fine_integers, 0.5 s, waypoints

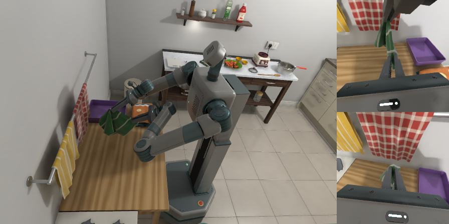R 607 -102 310, 78 6 -62, -2 -99 -13, 10. L 479 -87 221, 82 -23 -52, -19 -97 13, 11. Base. Camera 639 980 1238, -26 -72 -65, -96 23 13
60659,-10185,30997,-27310,1101,-13178,1006,47879,-8674,22134,25642,-1538,14074,1115,0,0,0

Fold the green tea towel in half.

61468,-12324,28110,-28862,1518,-9351,420,46962,-10525,23104,27648,-1437,10510,738,-26,-49,0
